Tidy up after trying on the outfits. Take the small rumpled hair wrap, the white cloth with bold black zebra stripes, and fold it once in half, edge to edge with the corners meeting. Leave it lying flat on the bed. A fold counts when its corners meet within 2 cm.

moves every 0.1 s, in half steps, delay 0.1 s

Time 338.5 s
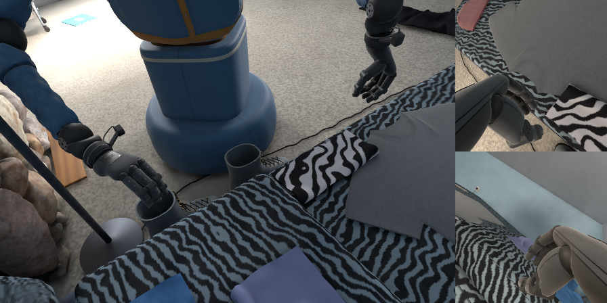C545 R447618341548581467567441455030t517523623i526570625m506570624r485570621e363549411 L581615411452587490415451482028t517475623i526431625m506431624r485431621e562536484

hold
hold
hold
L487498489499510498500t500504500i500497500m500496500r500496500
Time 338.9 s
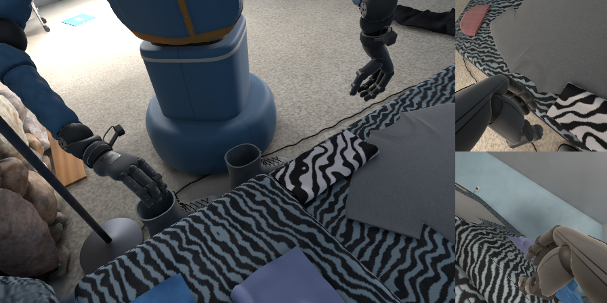C545 R447618341548581467567441455030t517523623i526570625m506570624r485570621e363549411 L580614411454588492413453484028t517475623i526431625m506431624r485431621e562535485

L473498479500518496500t500509500i501491500m500491500r499491500
L464500470501524495500t500514500i501486500m500486500r499487501
L458500465500530493500t500513500i501488500m500488500r499488500
L453500460499532494500t500508500e522508466
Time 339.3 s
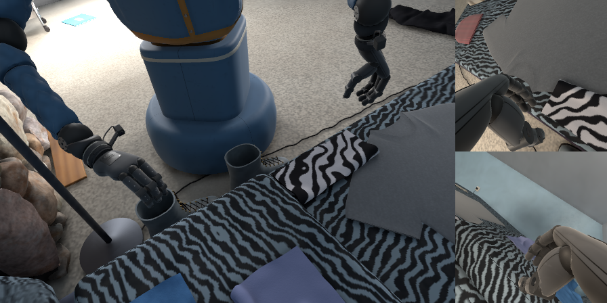C545 R447618341548581467567441455030t517523623i526570625m506570624r485570621e363549411 L575615407455589498411455494045t517484623i526422625m506422624r485422621e563536482

L450502460499534494500
L450504460498534492500r500499500
L449504458498534492500
L449504458499534494500
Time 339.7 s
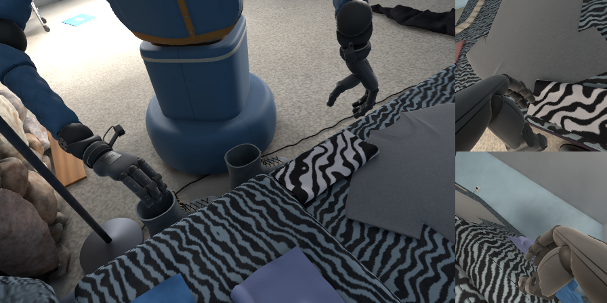C545 R447618341548581467567442455030t517523623i526570625m506570624r485570621e363550411 L565616398461592508410461518060t517491623i527415625m506415624r484415621e567538475

L451506457497534495500
L450506455497534495500
L448508456497534495500
L447510455497534495500e506522443
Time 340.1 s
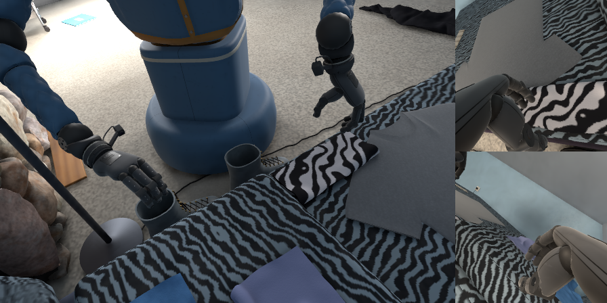C545 R447618341548581467567442455030t517523623i526570625m506570624r485570621e363550411 L554618389469594516416465542060t517492623i527415625m506415624r484415621e570543465

L449512454495534496500e502522441
L451514452495534496500e497524444
L451518452495534496500e491528445
L451522450495534496500e485530444
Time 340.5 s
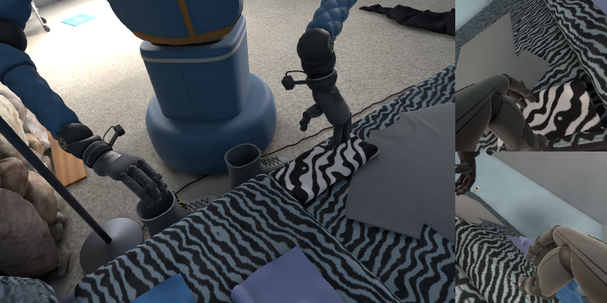C545 R447618341548581467567441455030t517523623i526570625m506570624r485570621e363550411 L542622377479596521431471566060t517492623i527415625m506415624r484415621e570549450

L450526451496532498500e479530445
L451536457497526499500
L459548466496518500500
L472548480
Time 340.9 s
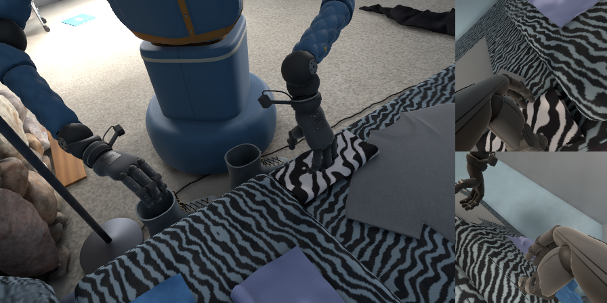C545 R447618341548581467567441455030t517523623i526570625m506570624r485570621e363549411 L532629367485596523446473580060t517492623i527415625m506415624r484415621e566554442

L484540493
L492528502
L496518505
L495516508
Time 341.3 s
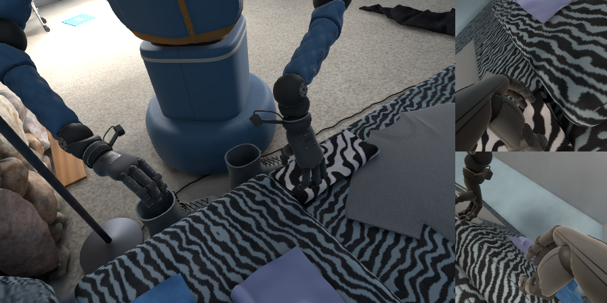C545 R447618341548581467567441455030t517523623i526570625m506570624r485570621e363549411 L528639365486597522449474582060t517492623i527415625m506415624r484415621e560559440

L495516508
L497516507
L496512505
L498506504
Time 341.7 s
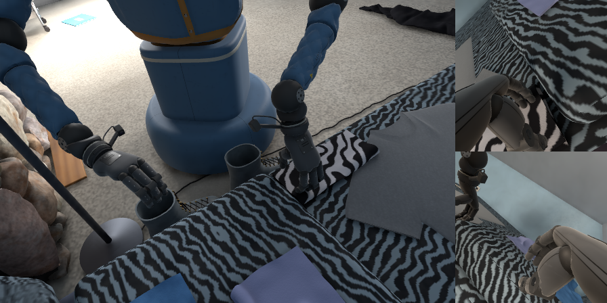C545 R447618341548581467567441455030t517523623i526570625m506570624r485570621e363549411 L527643366486597522449474582060t517492623i527415625m506415624r484415621e558561440

L499500503
hold
hold
hold
R492484514504502502500 L501486502
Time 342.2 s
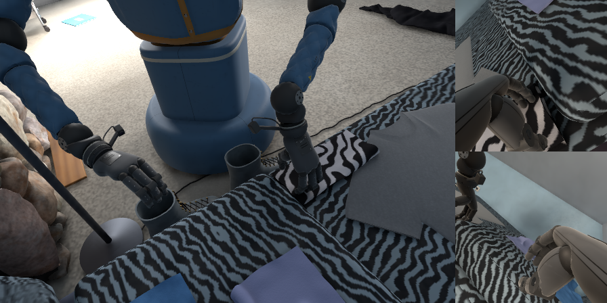C545 R447618341548581467567441455030t517523623i526570625m506570624r485570621e363549411 L527644366486597522448474582060t517492623i527415625m506415624r484415621e557561440

R487470524507504508500 L501470502
R484460528507504512500 L502448503e522484498
R486456527510506513500 L501430506499500498500e531478500
R487458522509506511500 L501424513495500496500
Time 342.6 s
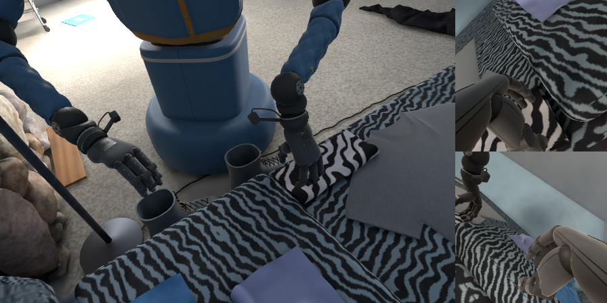C545 R443611347540587471570450449030t517523623i526570625m506570624r485570621e353548416 L527634367486597521448475582060t517492623i527415625m506415624r484415621e562558441

R491466517506504510500 L499424522492500495500
R494472513505504509500 L499424529490500494500
R495474512506504506500 L498426532489500493500
R496476509506504506500 L496428533489500493500
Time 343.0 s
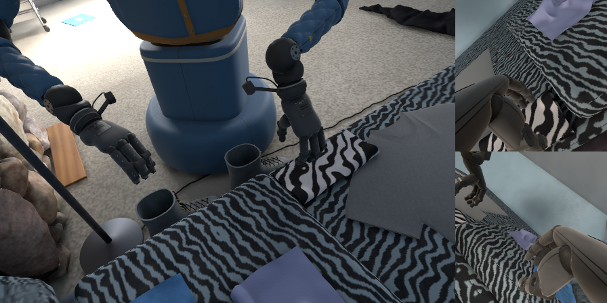C545 R441605350534590474571457444030t517523623i526570625m506570624r485570621e349547418 L527618372491599514447484583060t517492623i527415625m506415624r484415621e567552448

R497476507506504506500 L497430530489500493500
R497480507505504504500 L498440524490500492500e514484515
R499484505502504503500 L498456520492500495500e511486507
L498476513496500498500
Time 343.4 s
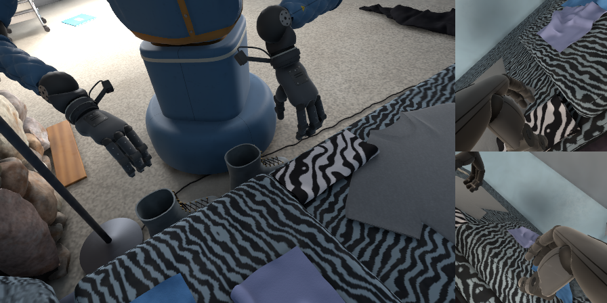C545 R441601351529593476571462440030t517523623i526570625m506570624r485570621e347547419 L527605377496600506447492584060t517492623i527415625m506415624r484415621e570548453

R499494503
hold
hold
hold
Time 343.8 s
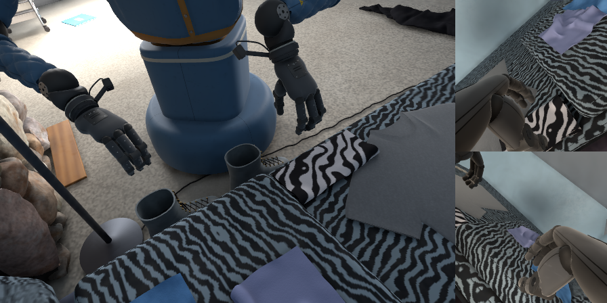C545 R441601351529593476571462440030t517523623i526570625m506570624r485570621e347547419 L527604378496600506447493584060t517492623i527415625m506415624r484415621e570548454

hold
hold
hold
hold
